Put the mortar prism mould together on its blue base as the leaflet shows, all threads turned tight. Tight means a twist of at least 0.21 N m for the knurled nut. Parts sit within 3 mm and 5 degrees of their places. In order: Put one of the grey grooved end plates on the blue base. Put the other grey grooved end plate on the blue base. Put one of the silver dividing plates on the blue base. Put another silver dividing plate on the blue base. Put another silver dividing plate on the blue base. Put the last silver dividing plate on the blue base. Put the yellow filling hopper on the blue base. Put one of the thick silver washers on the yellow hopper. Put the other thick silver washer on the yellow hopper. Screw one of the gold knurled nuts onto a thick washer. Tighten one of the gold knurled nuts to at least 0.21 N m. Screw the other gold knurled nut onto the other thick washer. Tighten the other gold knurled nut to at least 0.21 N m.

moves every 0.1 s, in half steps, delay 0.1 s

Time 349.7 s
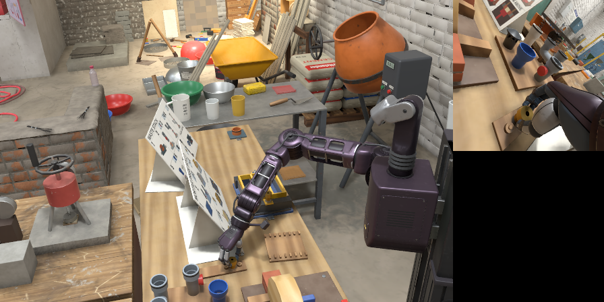C529 R491747514500600500425500434022t513522604i520557605m505557605r492534553l482533548e547677576

R540428496500492500500t501517495i499492498r500500498l500500498
R562434514500480500500t501520494i499491498m500489496r500500498l500500498e536454545
R578448537500470500500t501523492i499490497m500488495r500500498l500500498e553464563
R581462553500464500500t501524492m500487495r500501498e562480570
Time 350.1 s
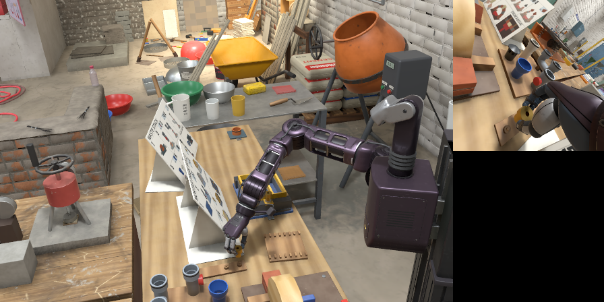C529 R498734514500600500429500430023t513521604i520556605m505557605r492533550l482533545e551668582

R570474566500460500500l500501498e568498571
R551482578500460500500r500501499
R529488590500460497500
R510494597500462497500
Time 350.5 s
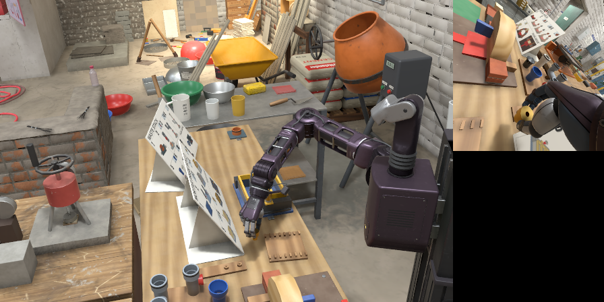C529 R512728529499600500451500413022t512521604i520556605m506557605r492534548l482534543e567668598

R501496595500464497500t503524492r500501499l500501500
R497498588500468500500
R494498573500474500500
R493500558500478500500e507508505
